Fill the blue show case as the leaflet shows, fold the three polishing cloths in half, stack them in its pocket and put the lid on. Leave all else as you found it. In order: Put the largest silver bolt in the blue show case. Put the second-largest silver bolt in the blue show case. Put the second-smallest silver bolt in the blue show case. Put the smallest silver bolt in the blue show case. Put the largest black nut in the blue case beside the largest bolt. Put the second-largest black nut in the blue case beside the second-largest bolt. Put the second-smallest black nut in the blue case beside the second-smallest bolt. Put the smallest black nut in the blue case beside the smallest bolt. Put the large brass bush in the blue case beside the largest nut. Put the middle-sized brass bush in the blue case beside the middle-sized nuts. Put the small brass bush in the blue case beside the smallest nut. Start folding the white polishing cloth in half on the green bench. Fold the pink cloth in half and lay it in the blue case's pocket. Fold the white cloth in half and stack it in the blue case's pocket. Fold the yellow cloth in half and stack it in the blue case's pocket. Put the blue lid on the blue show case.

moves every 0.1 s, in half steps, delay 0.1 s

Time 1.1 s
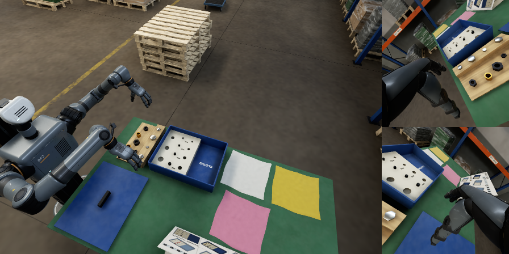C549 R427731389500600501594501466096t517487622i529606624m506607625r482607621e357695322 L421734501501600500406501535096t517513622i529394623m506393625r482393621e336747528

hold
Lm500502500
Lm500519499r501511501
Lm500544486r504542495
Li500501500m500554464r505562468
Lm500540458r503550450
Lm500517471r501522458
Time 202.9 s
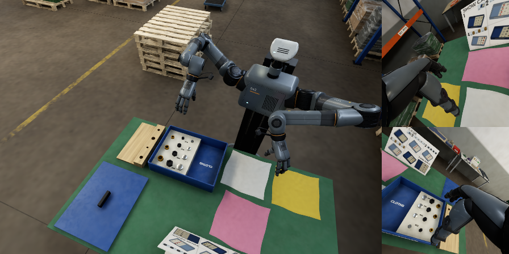C549 R502694455500600500450500413096t517487622i529606623m506607625r482607621e522659564 L607717381500600500467500594096t517511622i529396624m506401625r484410623e688652401

Li500499500
hold
Le502516492
Lr500499500e504526488
R504502498t500504501i500496501m500496500r500496500 L502502500t500496501i500504501m500505500r500505500
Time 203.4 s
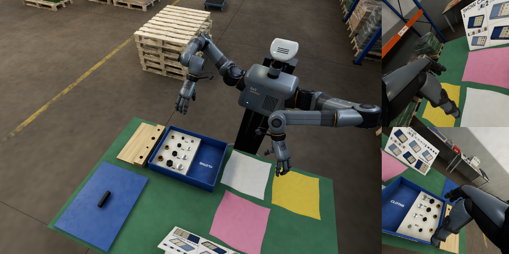C549 R502694455500600500450500413096t517487622i529606623m506607625r482607621e522659564 L607717381500600500467500594096t517513622i529394624m506393624r482394621e688653400

R510506494t500509502i499491501m500490500r501490500 L500506500500502500500t500490502i499509501m500510500r501511500
R516510488t500510501i499488501m500488500r501488500 L500510500500504500500t500489501i499511500m500512500r501512500
R524516482500498500500t500512500i499488500m500488500r501489500 L500512500500506500500t500487500i499509499m500512500r501512500
R532522476t500511500i499489500m500488500r501488500 L500516498500508500500t500488500i499509499m500512500r501512500
R540526472500498500500t500512500i499489500m500488500r501488500 L500520498500510500500t499488500i499512500m500512500r501512500
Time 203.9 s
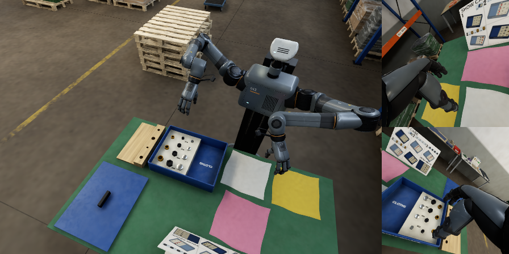C549 R505697453500600500451500413078t517499624i528592625m506594625r483594621e521659562 L607719381500600500469500595077t517500624i528408625m506406624r483407621e689656399

R546530466500498500500t500505500i500499500m500499500r501494500 L500522498500512500500i499506500m500505500r500505500
R552534462500498500500t500516500i499493500m500497500r500495500 L500526498500512500500t500494500i499506500m500505500r500504500e510526494
R558538458500496500500t500503500i500496500m500496500 L500528496500512500500t500498500i500501500m500501500
R564542454t500502500r500497500 L502532496500514500500t500501500i500501500r500501500
R564542454500498500500t500504500i500497500m500498500 L500534498500516500500t500499500i500502500m500501500r500501500e514530496
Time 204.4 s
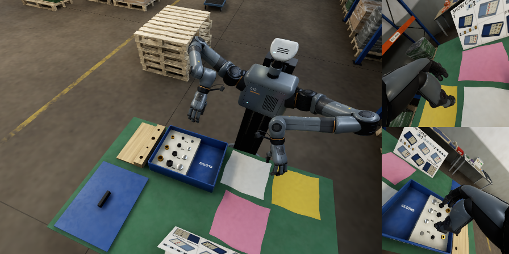C549 R519706443500600500453501412050t517516624i527581625m506584625r484582621e512660552 L606726381500600500480500598053t517488624i527419625m506418625r484419621e691661398

R558538458498496500500t501518497i499490499m500496499 L500534498500516500500t500493500i500504500m500502500e520562490
R556536460t500499500i500500499m500498500 L500532498500516500500t500499500i500501500m500501500e524586488
R560538458500498500500i500503500m500499500 L502536498500518500500m500501500e524588494
R564542454500496500500 L502544498500518500500t500502500m500501500e526572500
R566544452e480526396 L502548502500520502500e524566508
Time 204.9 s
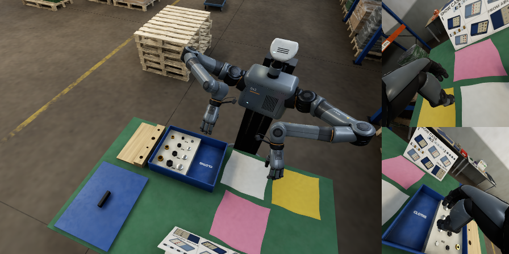C549 R535717431501600500455501411045t517518624i526578624m506580624r484580621e500666530 L606735380501600500496500600050t517486624i527421625m506419625r484419621e696678396

R566544454500496502500i500501500 L504548506500522500500e524562512
R568544454t500499500 L506552510500520500500
R568544454500498500500 L508554512500520502500e528564522
R566546454500496500500 L510554518500520502500e532588532
R564550456498496500500 L514556522500518500500e532582536
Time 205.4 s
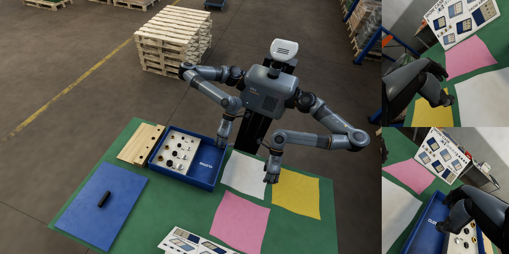C549 R554729418500600501458501409050t517514624i527580625m506580624r484580621e498674501 L607748381500600500515500599050t517486624i527420625m506420625r484419621e703694400

R560558464 L514552526500518500500e528576542
R552568474500498500500 L514548528500514500500e530576548
R542578488500498500500 L514542528500512500500e524564548
R530584500498498500500 L514538528500510500500e522546542
R520582508 L512534526500508500500e520532536
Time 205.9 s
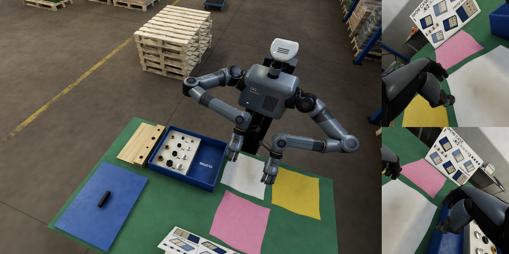C549 R570747409500600501460501408050t517514624i527580625m506580624r484580621e504684480 L611762388500600500530500595050t517486624i527420625m506420625r484419621e711715412

R514576512 L510530522500508500500e516524532
R512566512 L508526518502508500500e514514524
R510558512 L508524516502506500500
R508548510 L508520514500504500500
R506538506 L506516510500504500500
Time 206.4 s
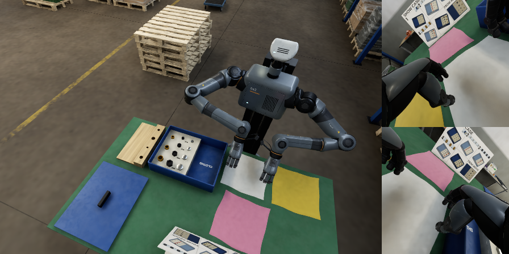C549 R574767412500600500460501408050t517514624i527580625m506580624r484580621e507695476 L614770394500600500537500593050t517486624i527420625m506420625r484419621e715721419

R506528504 L504512508500504502500
R504520504 L504510506
R502510502 L502504504500502500500
hold
hold
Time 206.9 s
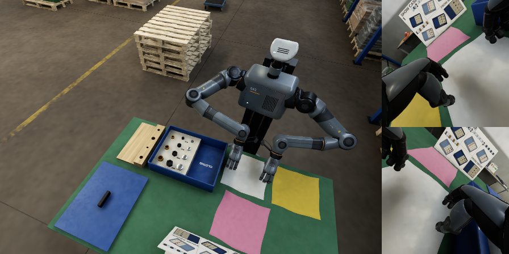C549 R575774413500600500460501408050t517514624i527580625m506580624r484580621e508699475 L615773395499600500540500592050t517486624i527420625m506420625r484419621e717720421

R500504500 L500504500
R500508500 L500508498
R500512500498500500500 L500512498498500500500
R500514500 L498516500
R498516500 L498516500
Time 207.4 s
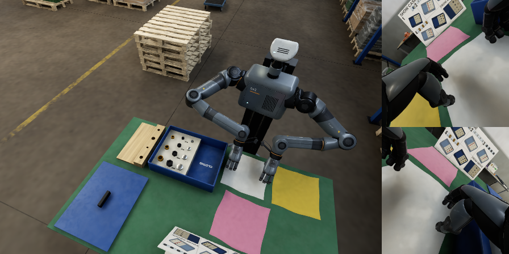C549 R575776413500600500460500408050t517514624i527580625m506580624r484580621e508700475 L615775395500600500540501592050t517486624i527420625m506420625r484419621e717721421

R498516498498500502500 L500516498
R500514498 L500514498498500502500
R500512498 L500512498
R500510500498500500500 L500510500
R500508500 L498508500
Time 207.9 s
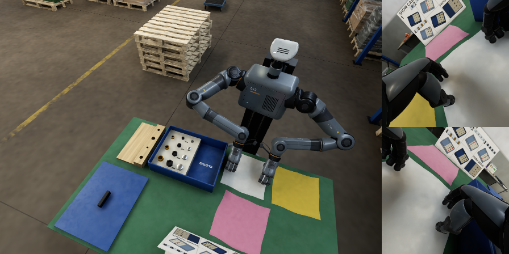C549 R575780413499600499460499408050t517514624i527580625m506580624r484580621e509702475 L615779395499600498540502592050t517486624i527420625m506420625r484419621e716723423

hold
L500500500
hold
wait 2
R500502500 L500502500
R500504500 L500506500
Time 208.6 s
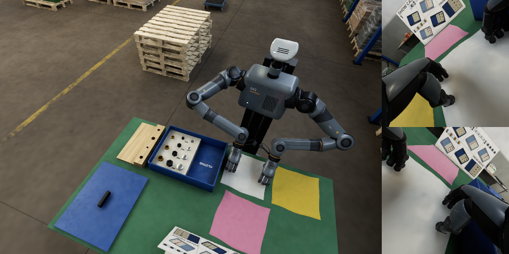C549 R575781412500600498460498408050t517514624i527580625m506580624r484580621e509703475 L615780395499600498540502592050t517486624i527420625m506420625r484419621e716723423

R500506500 L500506500
R500506500 L500506500
R500506500 L500506500
R500506500 L500506500
R500508502 L500508500
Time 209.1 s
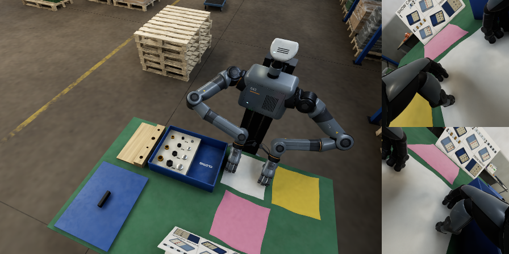C549 R575782412500600498460498408050t517514624i527580625m506580624r484580621e509703475 L615781395499600498540502592050t516486624i527420625m506420625r484419621e716724423

R498506500
R498506500 L502506500
Lt501501500
Rt500499500 Lt501501500
hold
Lt502501500
hold
Rt500502500i500497500m500497500r500497500 Lt501498500i500503500m500503500r500503500
Rt500505500i500495500m500495500r500495500 L500506500t500495500i500505500m500505500r500505500
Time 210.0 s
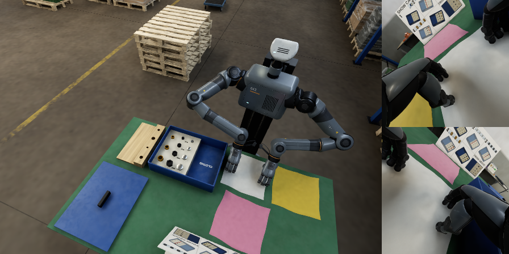C549 R575782412500600498460498408050t517514623i527580625m506580624r484580621e509703475 L615781395499600499540502592050t517486623i527420625m506420625r484419621e716724423

Rm500495500r500495500 Lm500505500r500505500
Ri500495500m500495500r500495500 Li500505500m500505500r500505500
Rt500504500i500495500m500495500r500495500 Lt501495500i500505500m500505500r500505500
Rt500505500i500495500m500495500r500495500 Li500505500m500505500r500505500
Ri500495500m500495500r500495500 Li500505500m500505500r500505500
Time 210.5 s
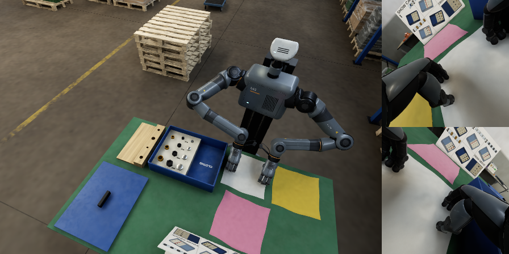C549 R575782413500600498460498408041t516516624i526573625m506572624r485573621e509703475 L615781395499600499540502592042t516485623i526427625m506426625r485427621e716724423

Rt501506500i500495500m500495500r500495500 Lt501495500i500505500m500505500r500505500
Ri500495500m500495500r500494500 Lt501494500i500505500m500506500r500505500
Rt501506500i500495500m500495500r500494500 Li500505500m500506500r500505500
Rt500502500i500495500m500495500r501494500 Lt501499500i499505500m500506500r500505500
Ri500495500m500495500r501494500 Lt501499500i499506500m500506500r500505500
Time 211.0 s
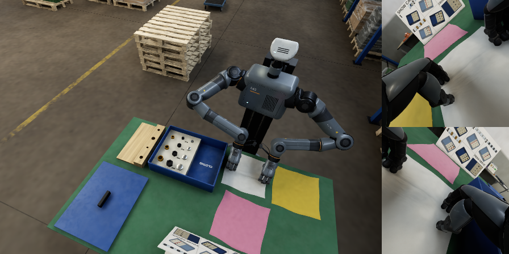C549 R575782413500600498461499408032t516517624i525565625m506564624r486564621e509703475 L615781395499600499540502592035t516484624i525434625m506433625r486435621e716724423

Ri500495500m500495500r501494500 Li499506500m500506500r500505500
R496504498i500495500m500495500r501494500 Li499506499m500507499r500505500
Ri499495500m500495500r501494500 Li499507499m500501499r500505500
Ri499494500m500495500r501494500 Li499506500r500505500
R498506498i499494500m500495500r501494499 Li499505500r500505500
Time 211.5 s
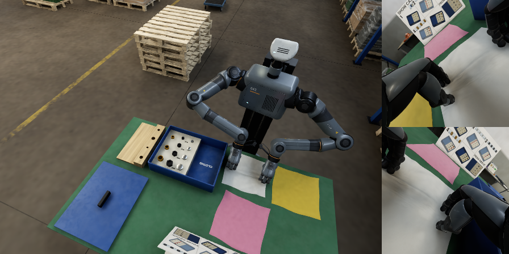C549 R575782413500600498460499408025t517516624i524557625m506556625r487555621e509703475 L615781395499600498540502592028t516485624i525442625m506439625r486443621e716724423

Ri499494500m500495500r500495499 Lt500496500m500501500
Ri499494499m500495500 Lt501480497i499510496m500506499
Rt501514498i500495498m500498499r500498500 Lt503465491i499518492m500510497r500501500
Rt503531493i499487494m500494496 L502508500t505456483i498524487m500513494r500502500
Rt505544485i498481490m500490494 Li499518491m500511495r500504500
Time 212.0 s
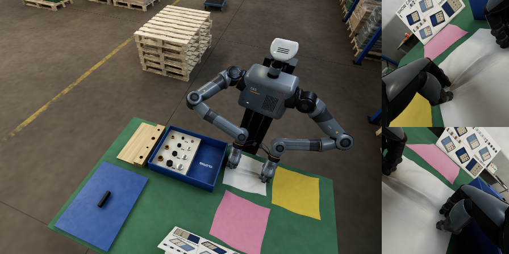C549 R575782413500600498460499408015t516517624i524548624m506549625r487548621e509703475 L615782395499600498540502592005t517469622i524453622m506444623r487447621e716724423

Rt505538483i499482490m500490494 Lt504477489i499517492m500508497r500505500
R498502500t505530486i498481490m500493497 L500504500t505477489i499518492m500509497
Rt505529486m500492497 Lt506476488i498519490m500510496
R498504498t506530485 Lt507474487i498519489m500511496
R500506498t506531485
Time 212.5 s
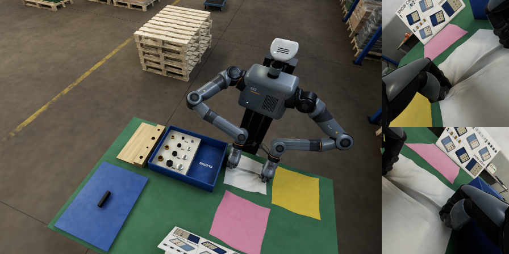C549 R575783413500600498460498408000t515537621i523544623m506543622r487547621e509704475 L615782395499600498540502592000t514459619i523456623m506448623r487453621e716724423

Rt506532484 L500508500t507473487m500511495
Lt507472486m500512495
R498506498
L502506500
Lm500512494
L500508500
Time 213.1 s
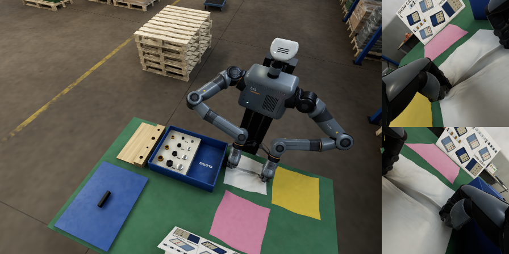C549 R575783413500600498460498408000t515538621i523544623m506543622r487547621e510704475 L615781395499600498540503592000t513459620i523456622m506449624r487453621e716724423

hold
hold
L500506500
hold
hold
R498504498
hold
R498506498
L500508500
hold
hold
L500506500
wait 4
L500508500
hold
hold
R498502498 L500504500
R498498498 L500500500
R498492498 L500496500
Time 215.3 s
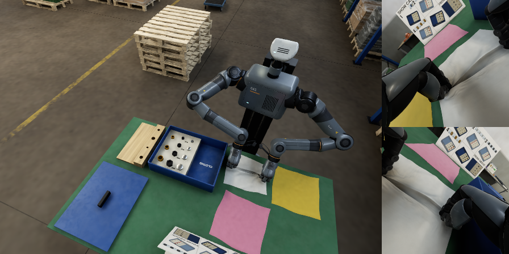C549 R575783413500600498460498408000t515538621i523544623m506543623r487547621e510704475 L615781395499600498540502592000t513459620i523456622m506449624r487453621e716724423

R500486500 L502490500
R502482500m500492495 L502486500
R502482500 L500484500t508472485m500513493
R500490500
Ri499484489m500496495r500504500
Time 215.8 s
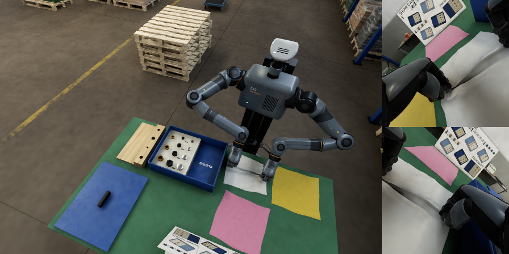C549 R575779412500600498460498408000t515539621i523545623m506544623r487547621e509702475 L615778394499600498540502592000t513459620i523456622m506450624r487453621e716723423

R500500500
Ri499484490m500496496
Rt504520489i499491494m500501499r499506501 Lt507478490i499513493m500508495r500496500
R500502502504500498500t502496499i501514502m500514502r498519502 L500500502502500500500t505495498i500496500m500495498r499489500
Rt500471503i503535503m500532504r497529501 Lt503513503i502479502m500484500r498477502
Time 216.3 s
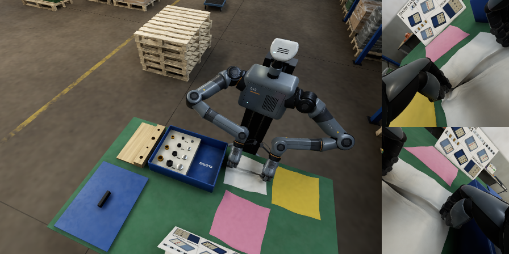C549 R575779413500600498460498408000t516542620i524549623m506549622r487554621e509701475 L615778395499600499540502592000t514459620i523455623m506449625r487451621e716723423

R500502500504498498500t500468503i503535502m500533503r498522500 L502500502502498498500t503519504i502478502m500486500r499485500
R500502500t499472503i502524500m500521501r499511499 L502500502t502517503m500486501r499492499
R500502500m500511499r499508499 L500500502502500500500t500508501i501491500r500496499
Rt500495500i500502499 L500502502502500500500
R500502502m500502499
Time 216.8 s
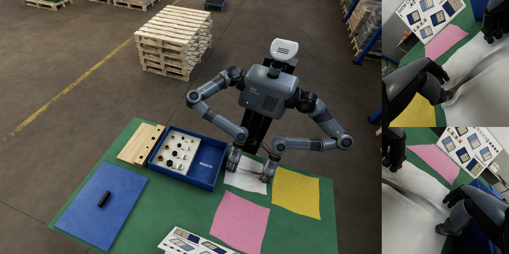C549 R575780413501600501461501408061t516508623i527586625m506584625r484583622e509701475 L615778395499600501540500592029t517476623i526431625m506430624r485431621e716723423

R500504500t501500500 L500502502
R500504500 L500502502
Rt501501501i500499500 L500504500
R500502502
L500502500
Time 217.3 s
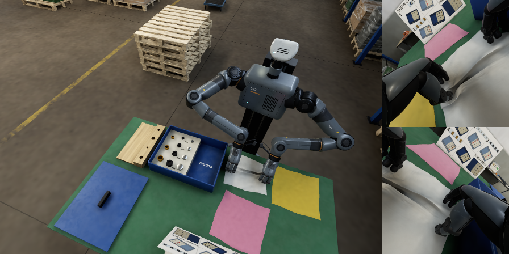C549 R575780413501600501461501408061t517508624i527586625m506585625r484585621e509702475 L615779395500600501539499592030t517476623i526430625m506430624r485430621e716724423

R500502500 L500502500
R500504500 L500504500
hold
R500502500 L500502502
R500502500 L500502502
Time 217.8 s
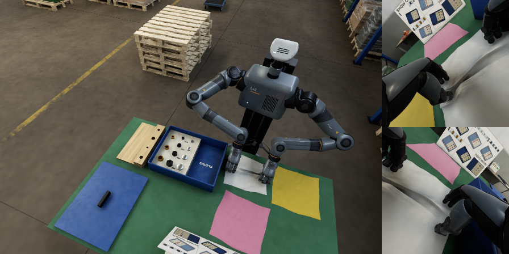C549 R575781413501600501461501408060t517508624i527585625m506585625r484585621e509702475 L615780395500600501539499592030t517476623i526430625m506430624r485430621e716724423

hold
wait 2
R500502500 L500502500
R500504500 L500504500
R500506500 L500506500
L500506500
